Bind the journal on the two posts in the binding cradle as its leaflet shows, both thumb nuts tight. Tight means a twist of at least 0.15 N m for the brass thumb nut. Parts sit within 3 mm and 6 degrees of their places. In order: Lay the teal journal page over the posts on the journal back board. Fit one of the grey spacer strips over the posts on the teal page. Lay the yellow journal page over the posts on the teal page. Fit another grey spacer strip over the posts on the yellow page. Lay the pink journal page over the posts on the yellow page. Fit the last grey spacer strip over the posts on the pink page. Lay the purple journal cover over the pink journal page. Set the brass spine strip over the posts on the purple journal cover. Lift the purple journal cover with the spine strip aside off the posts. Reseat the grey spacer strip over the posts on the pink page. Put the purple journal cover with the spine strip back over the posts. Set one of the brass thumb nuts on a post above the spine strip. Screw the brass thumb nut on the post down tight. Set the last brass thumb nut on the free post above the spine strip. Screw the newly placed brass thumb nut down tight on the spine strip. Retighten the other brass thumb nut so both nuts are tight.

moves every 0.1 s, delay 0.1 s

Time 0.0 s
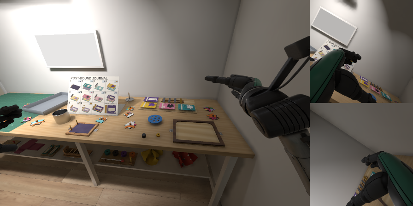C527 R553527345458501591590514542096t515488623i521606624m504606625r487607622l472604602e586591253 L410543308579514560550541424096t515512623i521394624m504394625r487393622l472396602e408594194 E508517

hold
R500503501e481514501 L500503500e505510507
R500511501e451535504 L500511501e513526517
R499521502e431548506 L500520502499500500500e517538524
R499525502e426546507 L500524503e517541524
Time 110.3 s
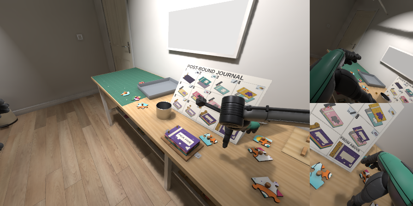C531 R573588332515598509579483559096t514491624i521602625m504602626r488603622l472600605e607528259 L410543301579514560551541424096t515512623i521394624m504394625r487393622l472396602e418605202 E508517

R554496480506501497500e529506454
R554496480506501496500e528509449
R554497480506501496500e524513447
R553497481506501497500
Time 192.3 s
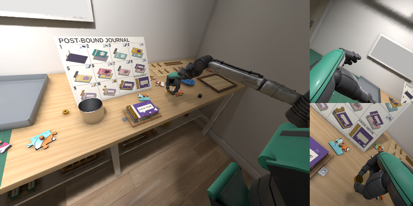C540 R531589380500600500433500574007t515531624i515562625m507545563r490543556l478542551e604538298 L381540220517514598589541479096t515512623i521394624m504394625r487393622l472396602e454602154 E463529

R460498477500481500500
R460499478500481501500
R460499478499480501500e487496515
R459499477499480501500e483494517
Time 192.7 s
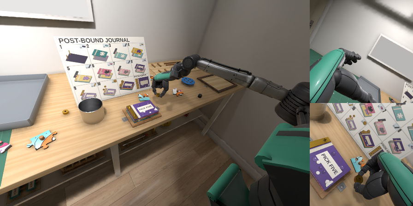C540 R514589370500600500415500552007t515531624i515562625m507545563r490543556l478542551e600538303 L381540220517514598589541479096t515512623i521394624m504394625r487393622l472396602e454602154 E463529

R460497478500481501500
R460499477500481500500
R460498478500481500500
R461499479500481500500
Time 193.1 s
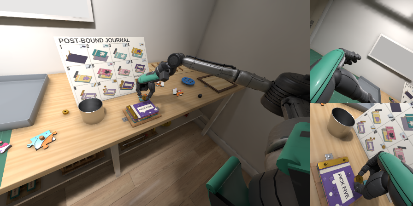C540 R496588361500600500403500526007t515531624i515562625m507545563r490543556l478542551e592536310 L381540220517514598589541479096t515512623i521394624m504394625r487393622l472396602e454602154 E463529

R468499482499484501500
R475499486499488501500
R486503491500493501500
R494506496
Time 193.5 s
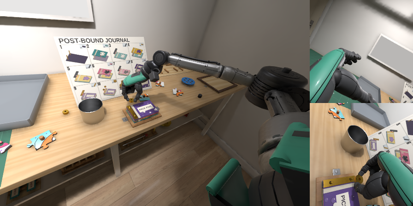C540 R484588354500600500400500505007t515531624i515562625m507545563r490543556l478542551e583535316 L381540220517514598589541479096t515512623i521394624m504394625r487393622l472396602e454602154 E463529

R499505499500499500500
hold
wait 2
R500501500
R501503500
